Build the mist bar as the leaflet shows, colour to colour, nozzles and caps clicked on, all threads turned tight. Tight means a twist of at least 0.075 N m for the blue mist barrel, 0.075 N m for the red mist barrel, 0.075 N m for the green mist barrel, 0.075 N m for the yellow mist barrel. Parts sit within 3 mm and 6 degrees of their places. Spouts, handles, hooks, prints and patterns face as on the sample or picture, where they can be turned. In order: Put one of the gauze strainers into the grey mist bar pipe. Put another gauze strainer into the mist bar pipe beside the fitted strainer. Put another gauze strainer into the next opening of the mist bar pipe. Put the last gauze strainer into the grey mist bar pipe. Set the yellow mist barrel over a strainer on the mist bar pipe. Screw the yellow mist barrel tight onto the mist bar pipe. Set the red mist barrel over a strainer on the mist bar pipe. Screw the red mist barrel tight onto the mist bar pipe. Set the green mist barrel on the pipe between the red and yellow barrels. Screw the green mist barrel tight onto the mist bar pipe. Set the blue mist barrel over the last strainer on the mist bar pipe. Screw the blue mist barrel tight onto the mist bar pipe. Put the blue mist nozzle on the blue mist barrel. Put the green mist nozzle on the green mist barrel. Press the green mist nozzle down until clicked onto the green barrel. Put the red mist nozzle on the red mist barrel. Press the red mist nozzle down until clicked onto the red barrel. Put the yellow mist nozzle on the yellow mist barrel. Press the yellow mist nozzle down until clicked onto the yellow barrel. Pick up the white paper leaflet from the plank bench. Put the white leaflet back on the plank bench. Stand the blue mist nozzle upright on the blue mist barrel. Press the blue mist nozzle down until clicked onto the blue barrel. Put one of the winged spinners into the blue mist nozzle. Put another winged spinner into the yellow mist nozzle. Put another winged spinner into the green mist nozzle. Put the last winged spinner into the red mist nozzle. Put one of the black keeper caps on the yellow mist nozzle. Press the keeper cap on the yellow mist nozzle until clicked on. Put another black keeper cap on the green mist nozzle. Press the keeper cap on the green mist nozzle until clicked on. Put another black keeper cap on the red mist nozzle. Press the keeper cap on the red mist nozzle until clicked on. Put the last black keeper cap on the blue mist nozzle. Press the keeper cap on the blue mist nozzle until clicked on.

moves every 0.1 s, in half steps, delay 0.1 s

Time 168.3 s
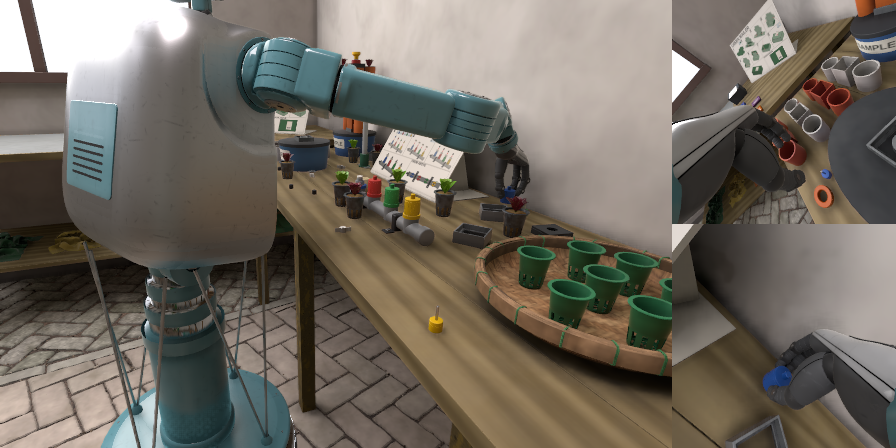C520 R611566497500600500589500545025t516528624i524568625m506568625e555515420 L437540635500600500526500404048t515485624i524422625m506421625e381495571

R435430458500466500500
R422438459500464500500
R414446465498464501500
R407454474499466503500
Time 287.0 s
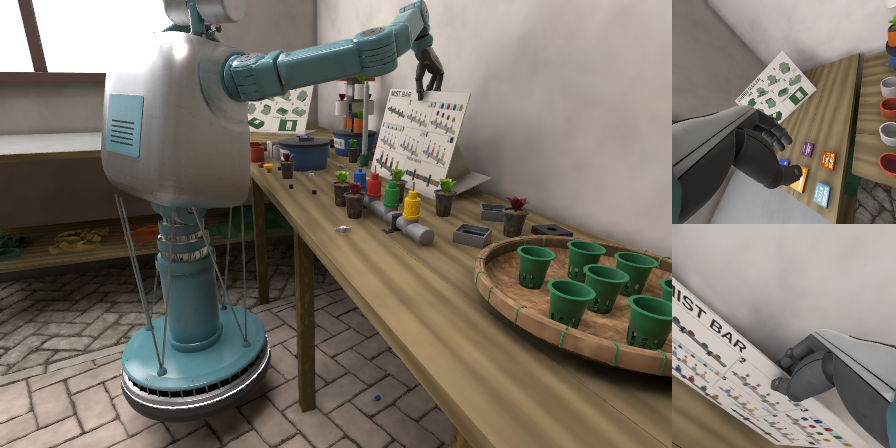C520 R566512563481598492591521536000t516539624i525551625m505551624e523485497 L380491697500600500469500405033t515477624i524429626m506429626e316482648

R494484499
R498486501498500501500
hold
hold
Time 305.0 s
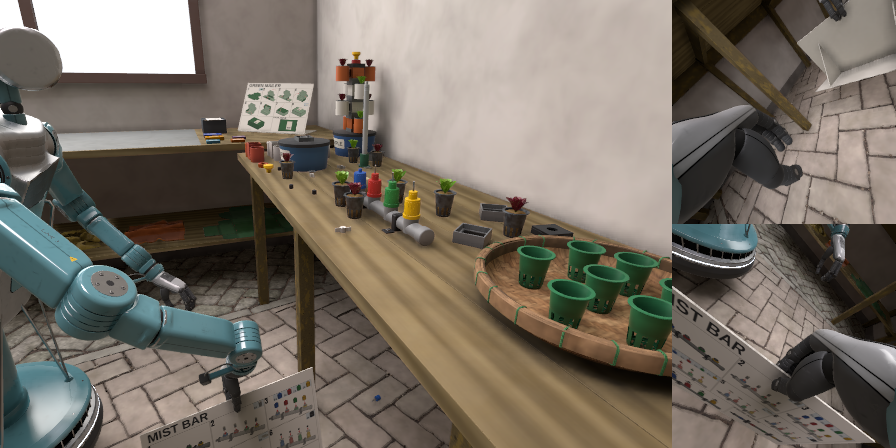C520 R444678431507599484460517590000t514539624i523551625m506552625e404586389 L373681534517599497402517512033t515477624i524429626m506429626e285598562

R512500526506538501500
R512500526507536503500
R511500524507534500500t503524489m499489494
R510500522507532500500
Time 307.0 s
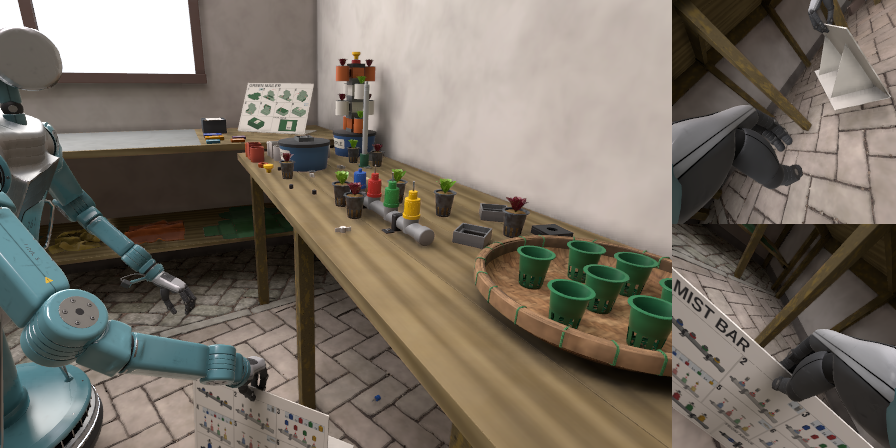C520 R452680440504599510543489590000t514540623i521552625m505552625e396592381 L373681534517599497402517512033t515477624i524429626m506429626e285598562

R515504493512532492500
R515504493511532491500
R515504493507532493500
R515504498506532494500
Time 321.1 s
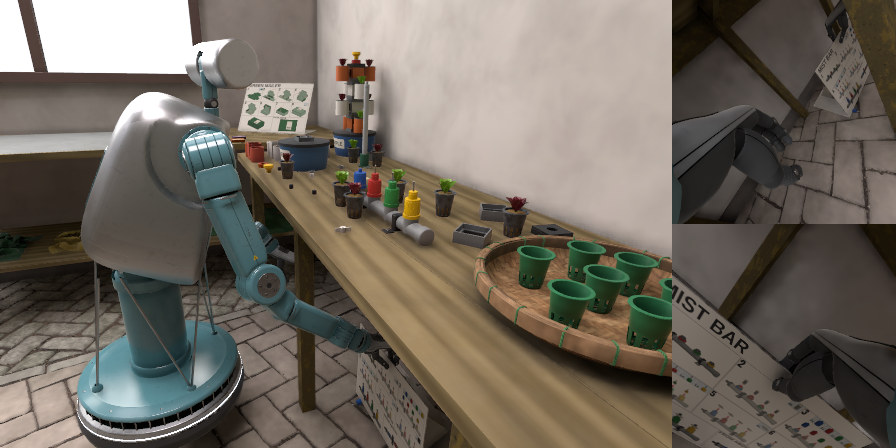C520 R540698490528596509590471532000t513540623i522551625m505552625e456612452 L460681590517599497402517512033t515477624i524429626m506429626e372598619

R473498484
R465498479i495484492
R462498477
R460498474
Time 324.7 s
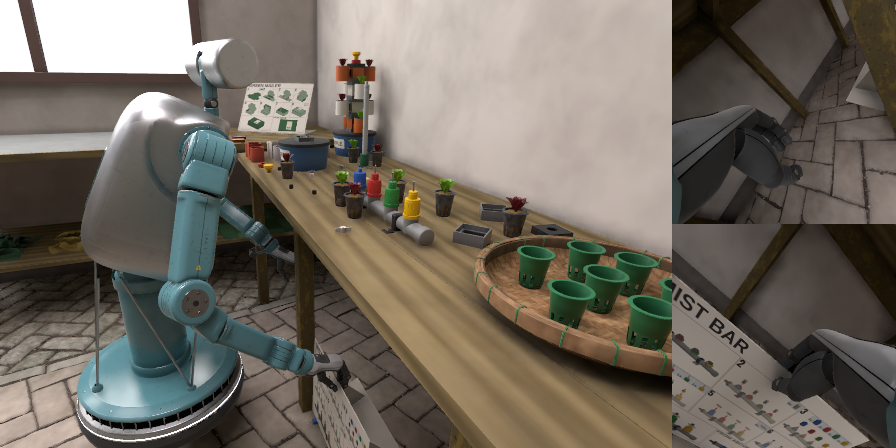C520 R503698467528596509591471529000t514540624i523551625m506552625e424608429 L460681590517599497402517512033t515477624i524429626m506429626e372598619

R503498501
R506496501
R507488500500500500500
R508476497500498500500
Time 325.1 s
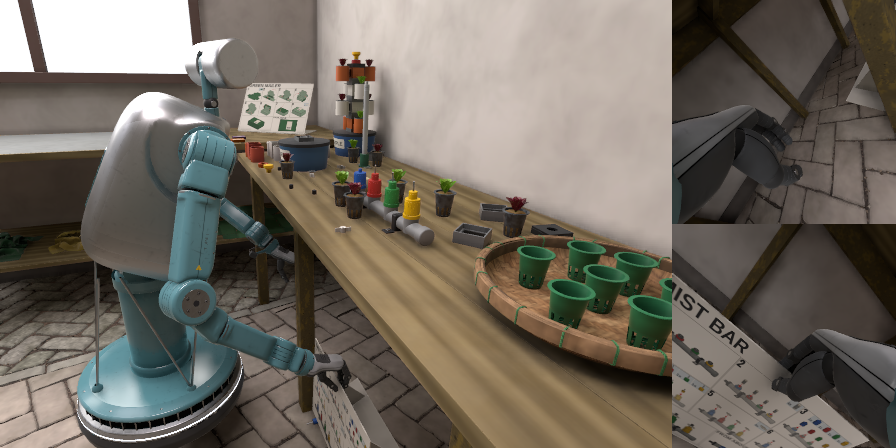C520 R504697467528596509591471529000t514540624i523551625m506552625e424608430 L460681590517599497402517512033t515477624i524429626m506429626e372598619

R510468494500496500500
R514464491499494503500
R514470491498492508500
R510476489496488512500
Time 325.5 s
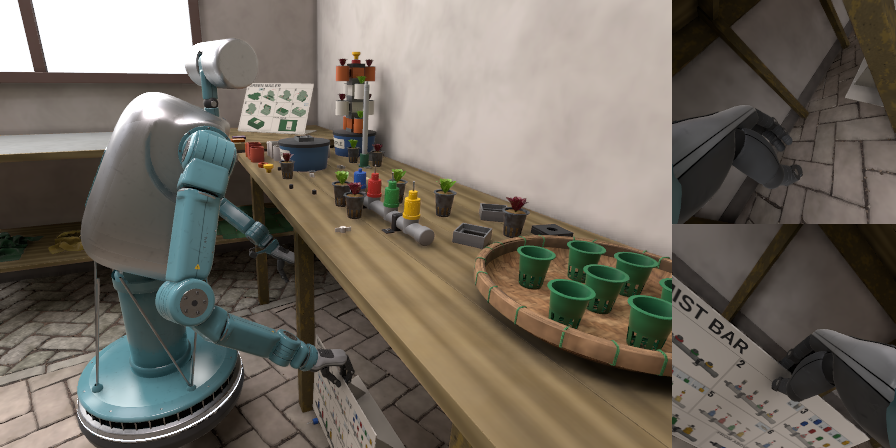C520 R506691466526596509591473532000t514540624i523551625m506552625e430603419 L460681590517599497402517512033t515477624i524429626m506429626e372598619

R508482490495488515500
R508486490495490515500
R504494491496494509500
hold
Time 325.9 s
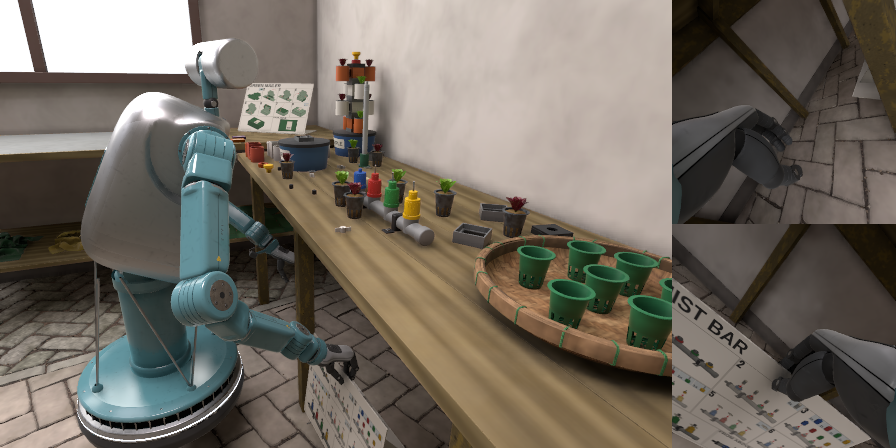C520 R507688464515599507590483540000t514540624i523551625m506552625e443595411 L460681590517599497402517512033t515477624i524429626m506429626e372598619

hold
hold
B496498501
B487493506
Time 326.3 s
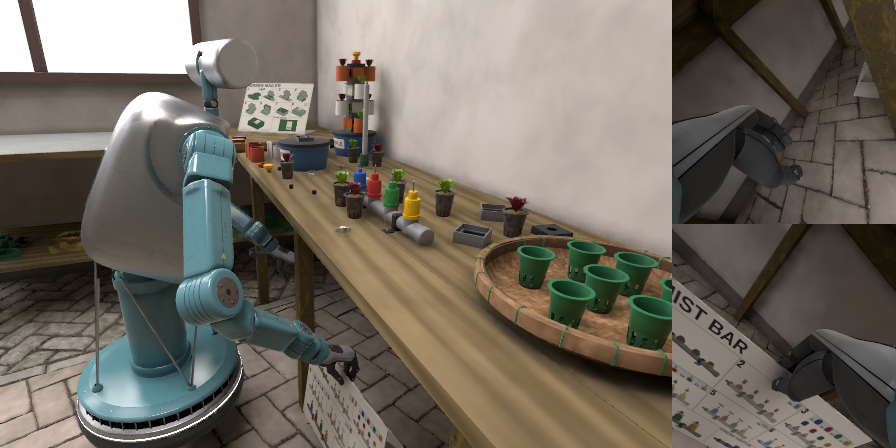C520 R507688463514599507590484541000t514540624i523551625m506552625e443595410 L460681590517599497402517512033t515477624i524429626m506429626e372598619

R500496500 B474485512
B463478517
B455474520
B453472521
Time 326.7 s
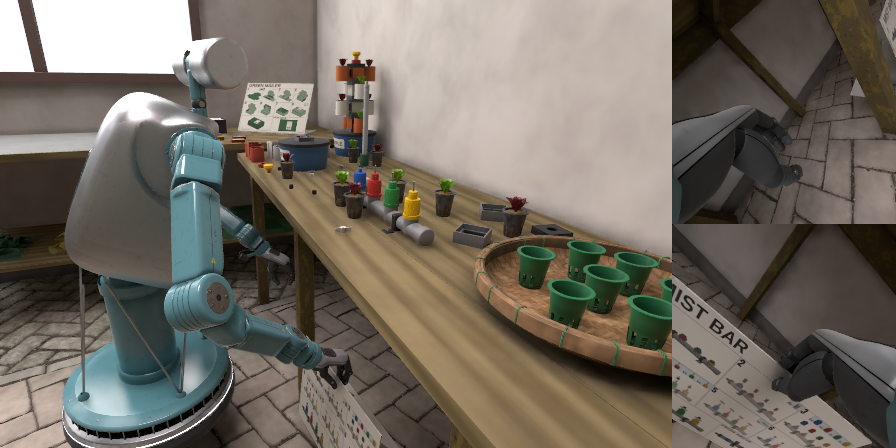C520 R500688457514599507588484544000t514540624i523551625m506552625e437595400 L447681582517599498402517508033t515477624i524429626m506429626e356598604

B454473521
B460476519
B469482514
B482490509
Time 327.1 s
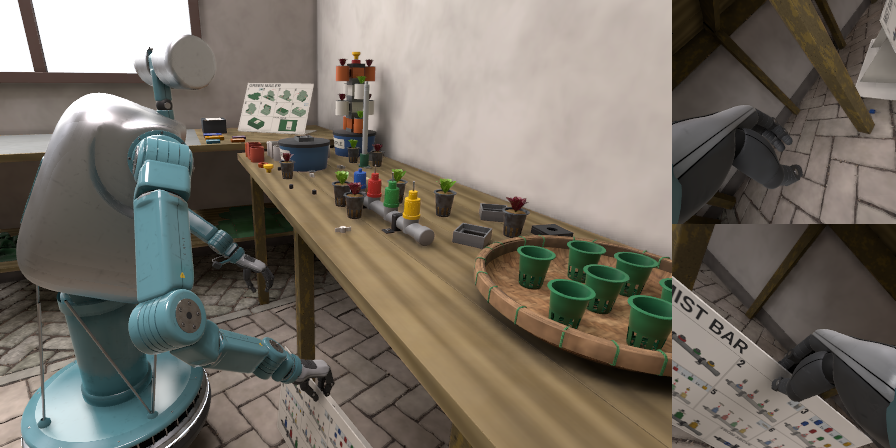C520 R489688447514599508585484550000t514540624i523551625m506552625e430595387 L429681568517599499401517502033t515477624i524429626m506429626e337598586

hold
hold
hold
hold
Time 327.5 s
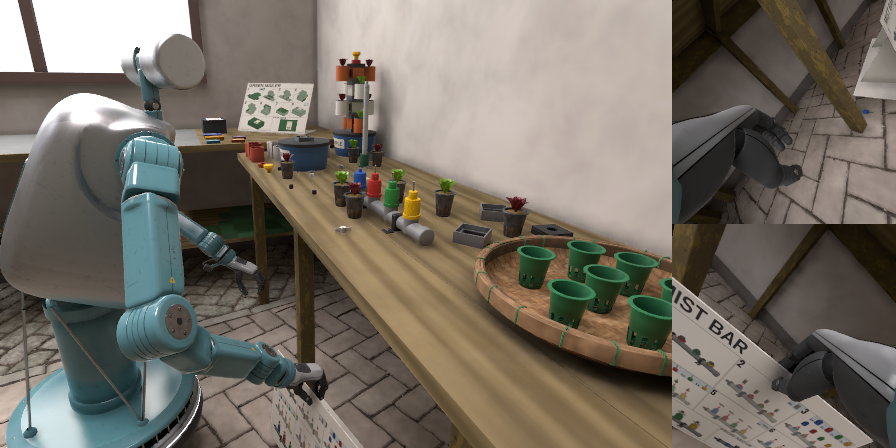C520 R487688446514599508585484550000t514540624i523551625m506552625e430595386 L426681567517599499401517501033t515477624i524429626m506429626e336598585

hold
hold
R500498500498496504500 L494500502500498500500
R503496501496490505500 L487502501500494500500
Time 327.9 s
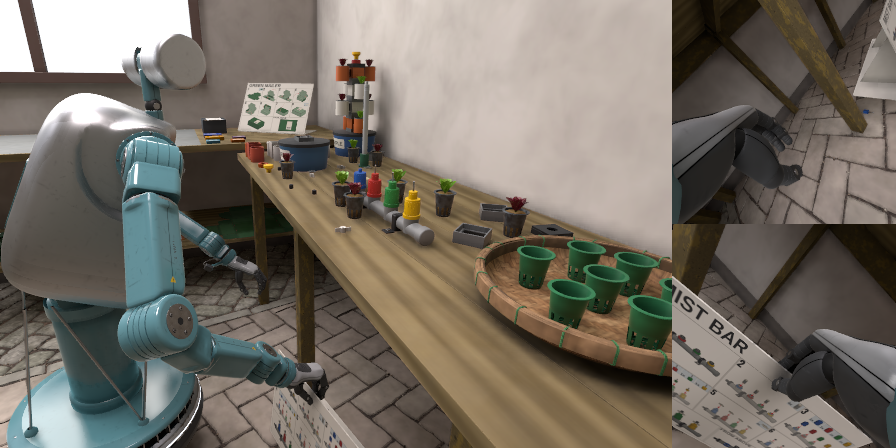C520 R487688446513599508585485551000t514540624i523551625m506552625e431595386 L426681567517599499401517501033t515477624i524429626m506429626e335598585

R504496500494484509500 L479504501500492500500
R502498499493480512500 L477504501502490499500
R502498499490478511500 L477504501502488499500
R498498501490476511500 L478506500500486500500
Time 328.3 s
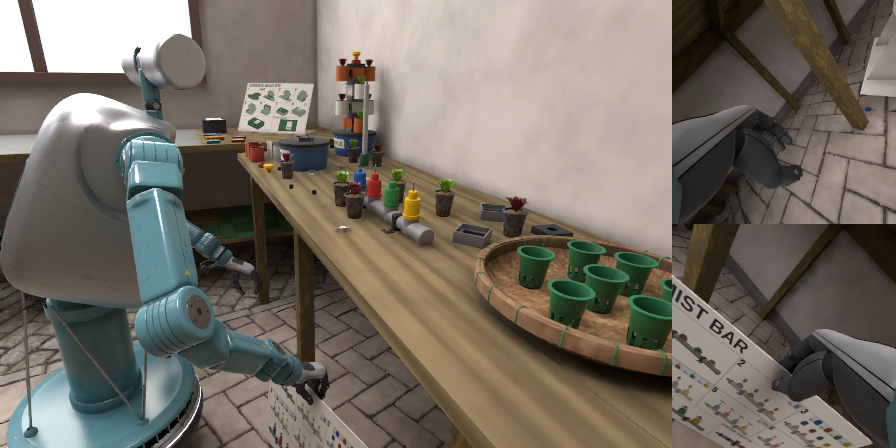C520 R487688446506600505579493561000t514540624i523551625m506552625e442589385 L422681567517598501402517494033t515477624i524429626m506429626e330599580

R495498503492472510500 L486508492500486500500
R490498504491468508500 L495510482500486500500
R487498506491466508500 L502512470502484499500
R486498509489466509500 L506516461502482499500
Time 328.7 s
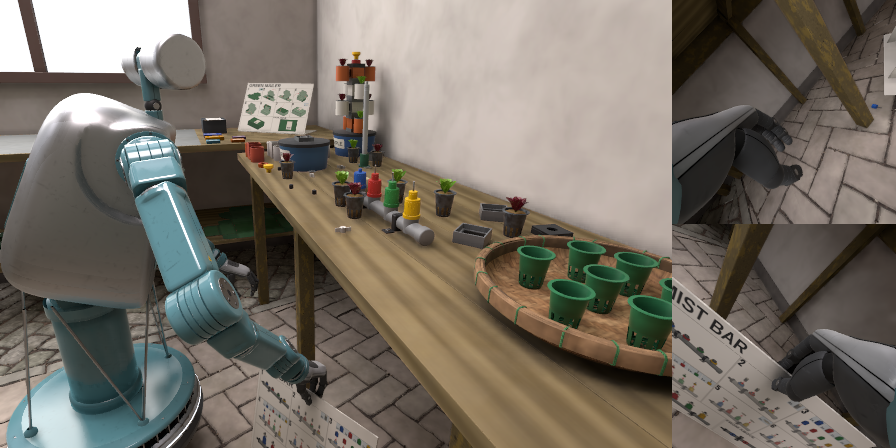C520 R485688446499600498563502577000t514539624i523551625m506551625e453583388 L419683565517598503403517484033t515477624i524429626m506429626e326603571

R488500510488464508500 L508518450500482500500
R486500511490464506500 L512522440500480500500
R487502513490464506500 L516522435500480500500e517528404
R488502515490464504500 L519522433500482500500e523522405
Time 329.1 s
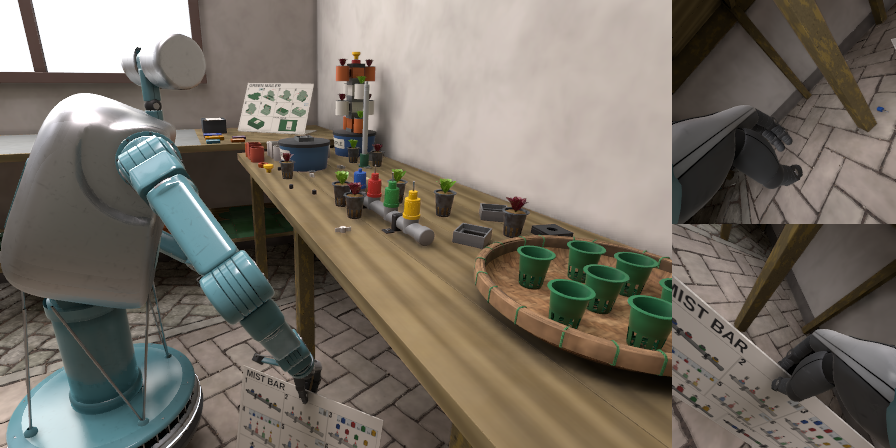C520 R482689448495599489541512591000t514539624i523551625m506551624e465578395 L421688553517598505406518470033t515477624i524429626m506429626e328610551

R492502517489462502500 L519524433501482502500e529516411
R492502517490464504500 L518524432501484502500e534512431
R495502515494470502500 L519522436500486500500e536510456
R494502513496476500500 L518520443499488498500e539510475
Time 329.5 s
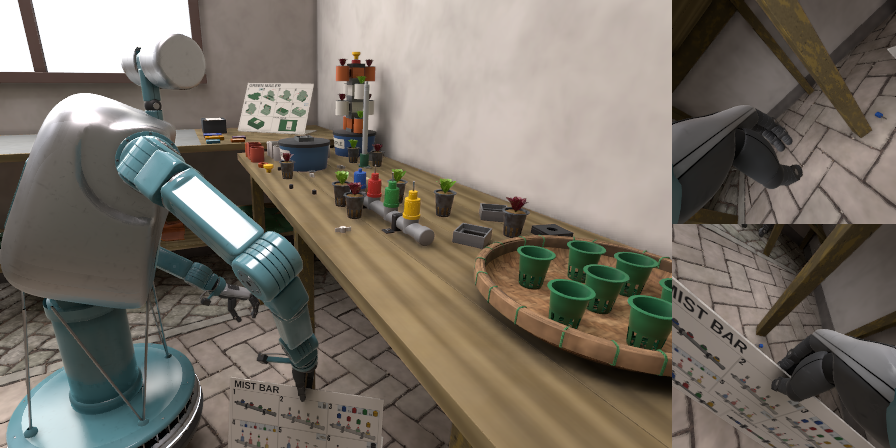C520 R481690452497598482515518597000t514539624i523551625m506551624e475574406 L425693539515599507411517458033t515477624i524429626m506429626e335613536

R496502512496478500500 L518518453500490500500e538508485
R497502514494478502500 L514516463500492500500e533506481
R493506519494474502500 L511514469500494500500e527504478
R492506524493468500500 L510514475500496500500
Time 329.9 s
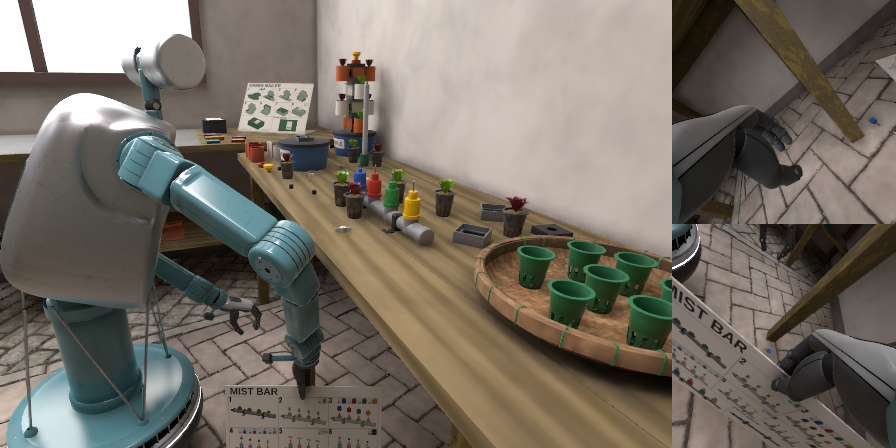C520 R480691454500598478498522598000t514539624i523551625m506551624e479573415 L429697529515598508414517452033t515477624i524429626m506429626e342614532

R492508524494470499500 L509514480500496500500
R491510523494476499500 L508514479
R490514521494482499500 L506512480500498500500
R499498498500500500500 L499498506500500500500
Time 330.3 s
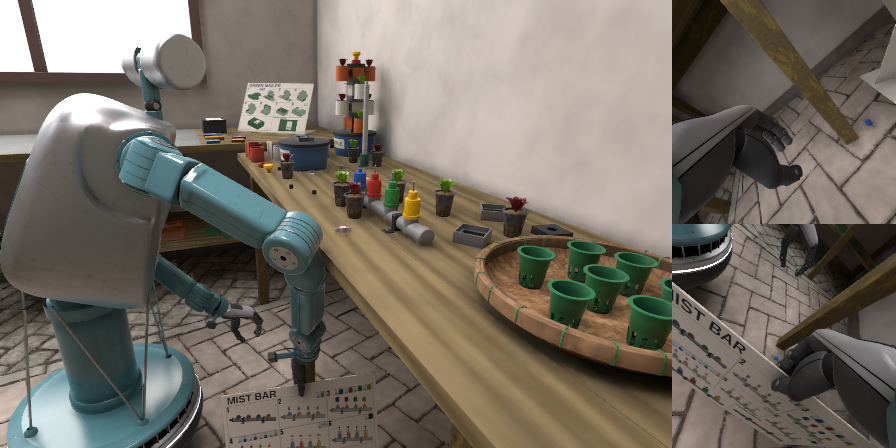C520 R479692458505597476482525595000t514539624i523550625m506551624e481573422 L430699525515598509415517450033t515477624i524429626m506429626e346614529

hold
hold
hold
hold
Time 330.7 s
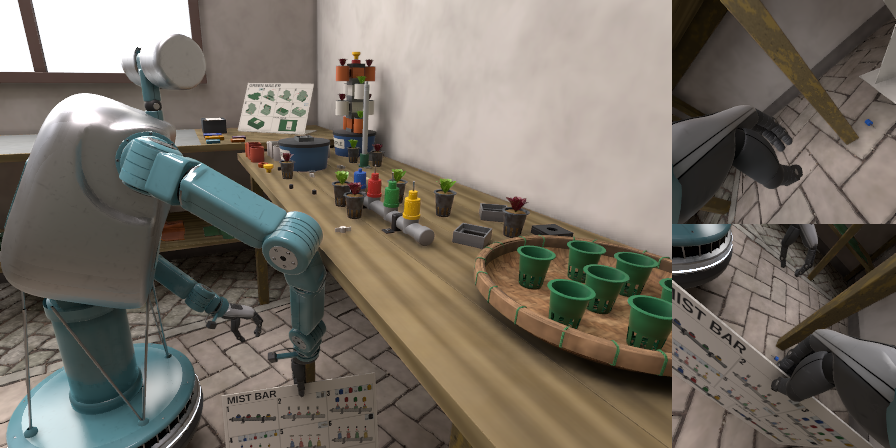C520 R479692458505597476482525595000t514539624i523550625m506551624e481573422 L430699526515598509415517450033t515477624i524429626m506429626e345614529

hold
hold
hold
hold
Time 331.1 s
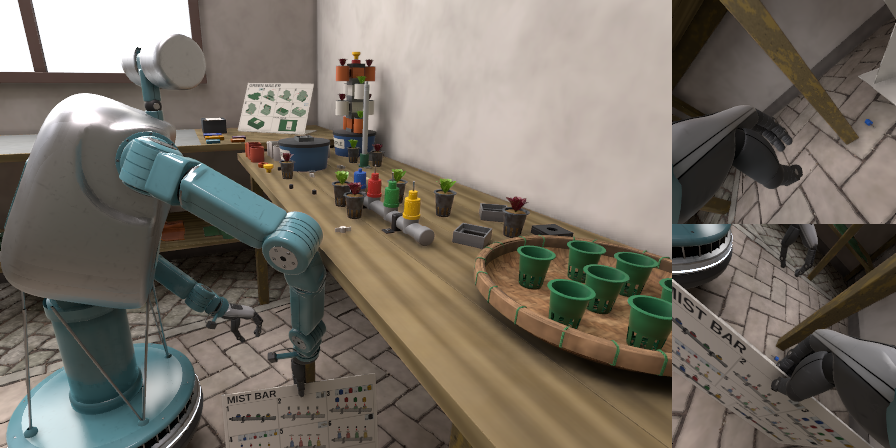C520 R479692458504597476482525595000t515539624i523550625m506551624e481573422 L430699526515598509415517450033t515477624i524429626m506429626e345614529

hold
Re498504494
hold
hold
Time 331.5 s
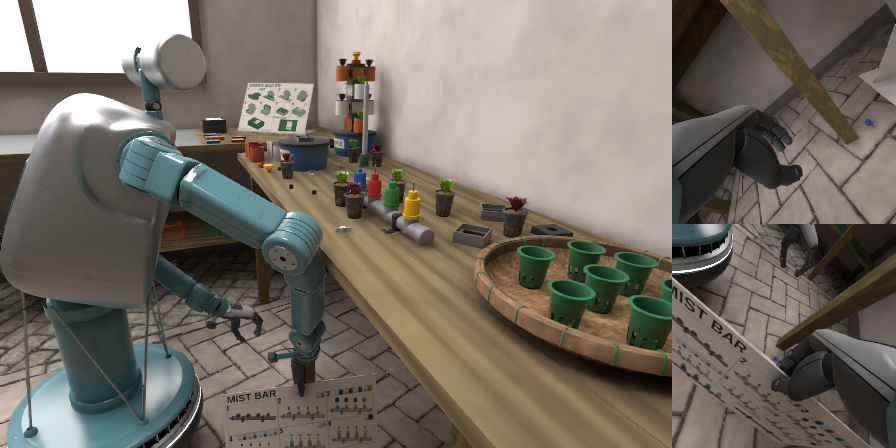C520 R479692458504597476482524595000t515539624i523550625m506551624e481573421 L430699526515598509415517450033t515477624i524429626m506429626e345614529

Re498504494
hold
Re496504490
Rt504530485i497485493m499484490
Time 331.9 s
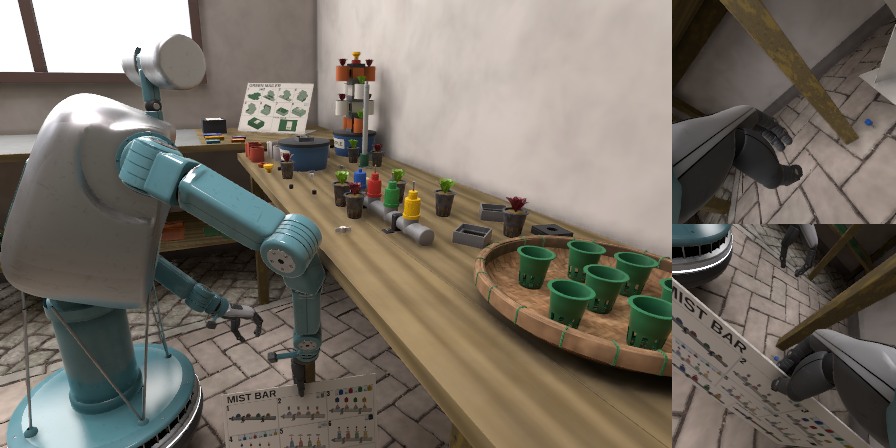C520 R479692458504597476482524595000t514539624i523550625m506551624e480574420 L430699526515598509415517450033t515477624i524429626m506429626e345614529

Re496504490
Ri498483492
Ri499479489m499485491e493508485
Re489512479
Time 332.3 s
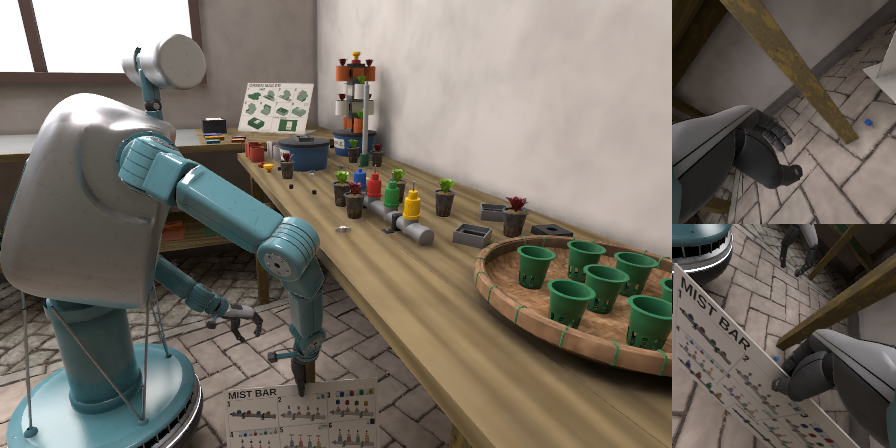C520 R479692458504597476482524595000t515539624i520552625m505549624e479575418 L430699526515598509415517450033t515477624i524429626m506429626e345614529

Rt502531485i497482491m499487492e484516475
Rt501531484i496486493m498486491e479520471
R500498500i496488494e473524465
Ri497486493e471526466
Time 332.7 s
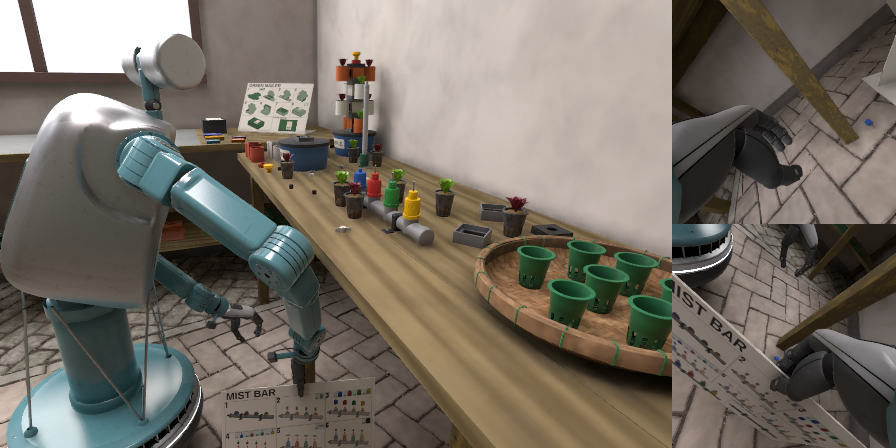C520 R478692458504597476482525595000t515539624i521550625m507550624e474579411 L430699526515598509415517450033t515477624i524429626m506429626e345614529

Ri498483492e468528468
Re467528471
Re473522479
R503498501i497484492
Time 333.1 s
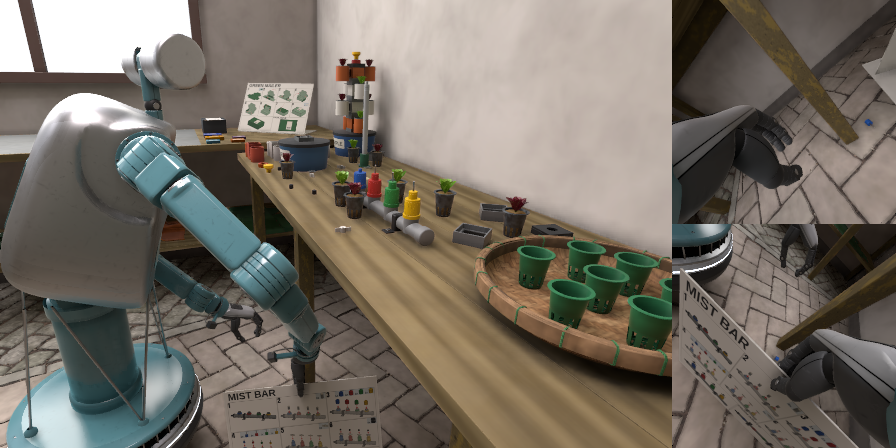C520 R478692458504597476482525595000t516539624i523551625m506549624e469583406 L430699526515598509415517450033t515477624i524429626m506429626e345614529

Rt501531485i497485493
R501498502
Ri499480490
Ri500477488
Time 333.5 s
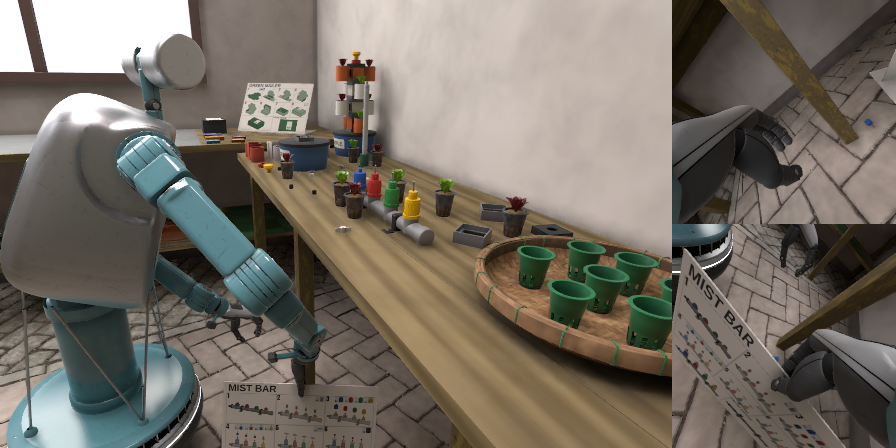C520 R479692458504597476482525595000t515539624i517551625m506549624e467584405 L430699526515598509415517450033t515477624i524429626m506429626e345614529

Rt500530485i499479489m498487492e488510493
Rt498531484i497484492e478518488
Ri497488494e473522487
Rt500532484i497489495m497485491e471524488
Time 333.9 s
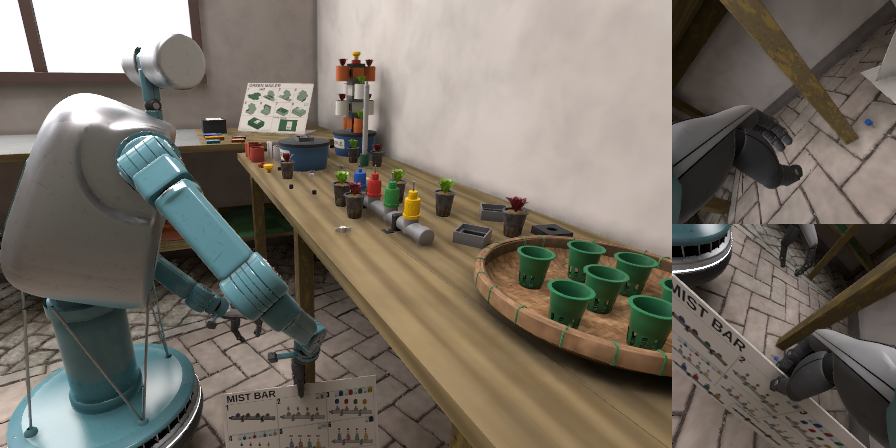C520 R479692458505597476482525595000t516538624i523549625m507550624e463587403 L430699526515598509415517450033t515477624i524429626m506429626e345614529

Re467526490
Ri497490496m497484490e467526493
Re466526495
Ri496489495m498485491e466526495
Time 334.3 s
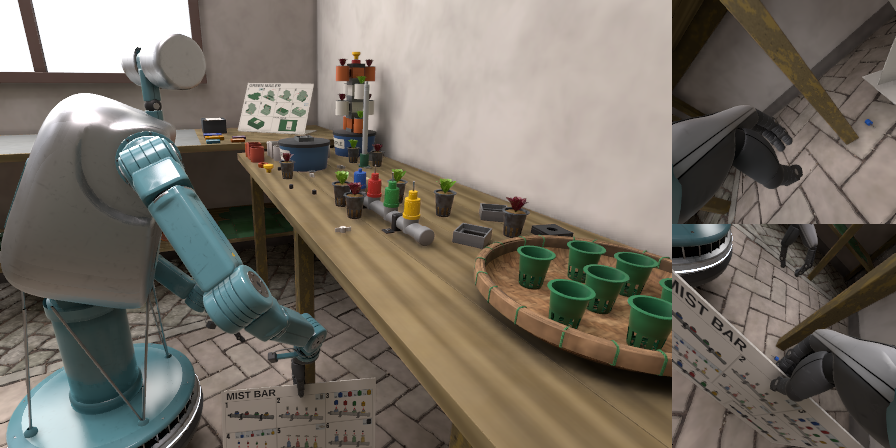C520 R479692458504597476482524595000t516538624i525551625m507550624e456593401 L430699526515598509415517450033t515477624i524429626m506429626e345614529

Ri496490495m498486491e464526499
Re463526502
Ri496489495m499487492e464528506
Re461528510
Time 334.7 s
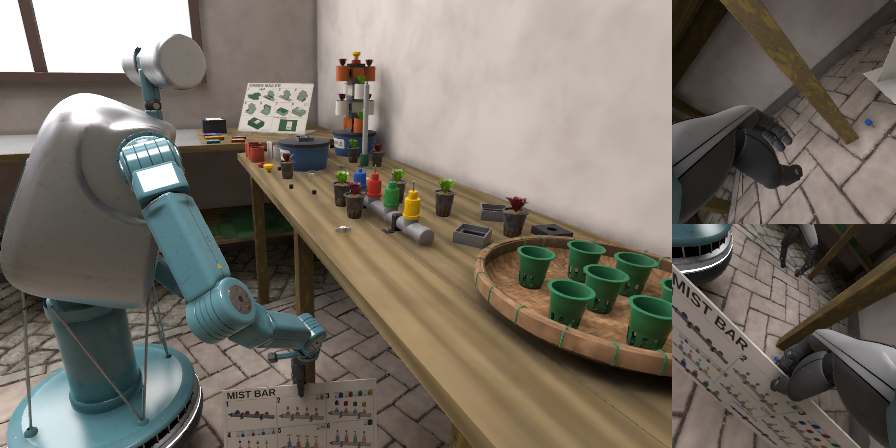C520 R479692457504597476482524595000t516538624i525550625m506550624e448599402 L430699526515598509415517450033t515477624i524429626m506429626e345614529

Re468524509
hold
Ri496487494m500488493
hold
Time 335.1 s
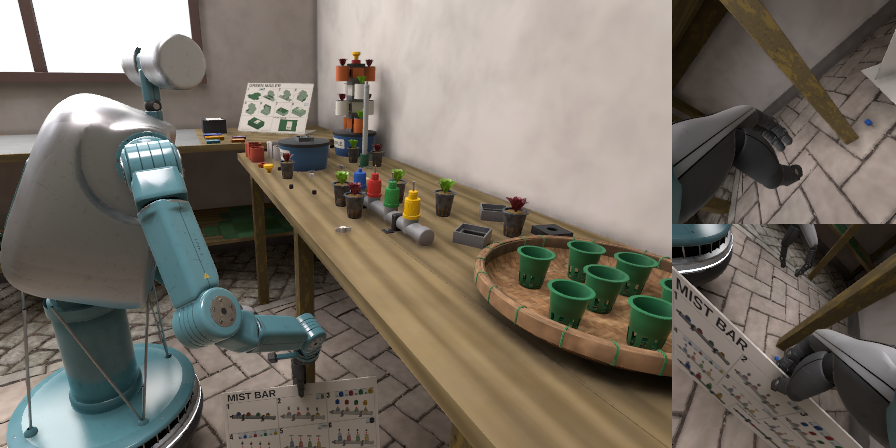C520 R479692458504597476482524595000t515539624i525551625m505550624e443602403 L430699526515598509415517450033t515477624i524429626m506429626e345614529

hold
R499500503497498499500i495490496m501489494
R499504506497496499500
R498508511497494499500i496489495m502489494
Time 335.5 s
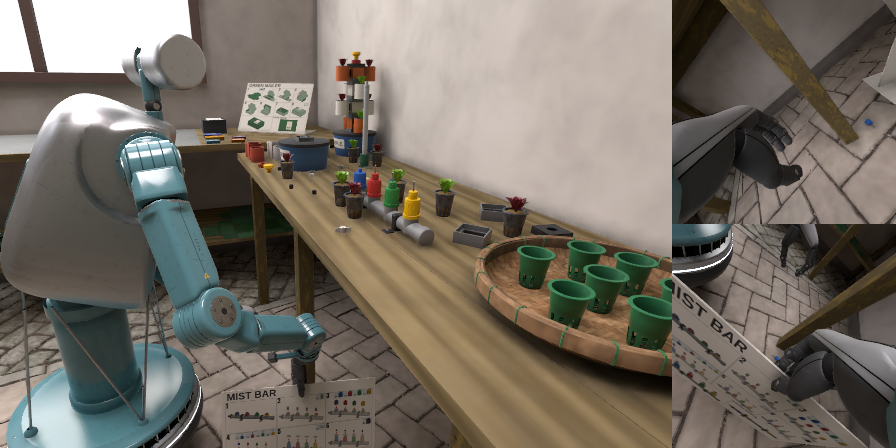C520 R479693458505597475481526595000t514539624i524551625m502551625e444602404 L430699526515598509415517450033t515477624i524429626m506429626e345614529

R495512515497492499500i496485493m503491495
R494514516497490499500t502530485m502489494
R493514519497488499500m499486492
R494514516496488498500i497483492m498484491
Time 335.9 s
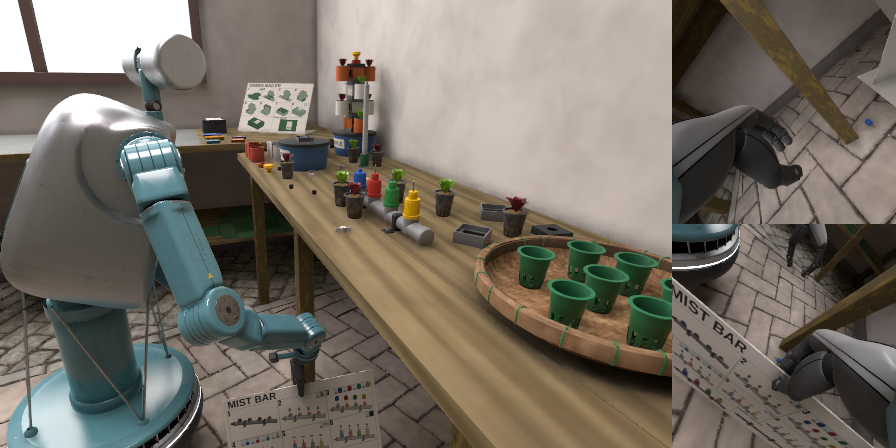C520 R478695460506596474476527593000t514540624i522552626m506552625e444603407 L430699526515598509415517450033t515477624i524429626m506429626e345614529

R495514515496490498500m496482489
R496510512497494499500
R497506507499496498500i498483491m498483489
hold
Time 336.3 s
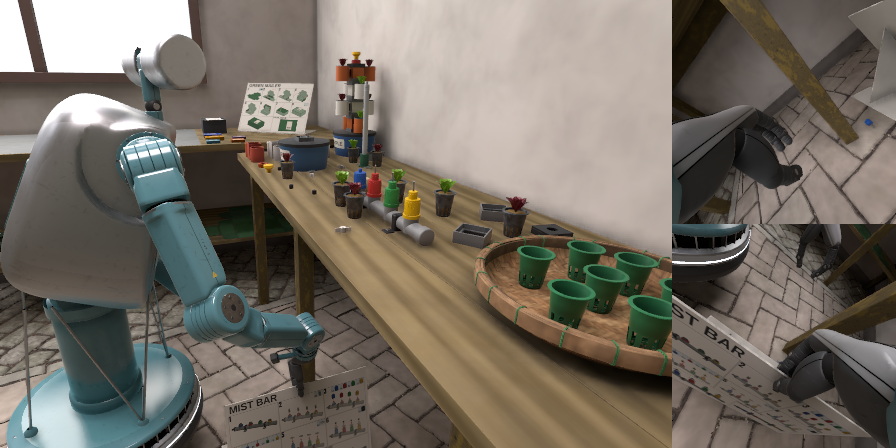C520 R477699463509596472470529591000t512539624i520550625m506552625e445605412 L430699526515598509415517450033t515477624i524429626m506429626e345614529

Rt505531485i498484492m499485491
R501498502t505531484i497487493m500486492
hold
hold
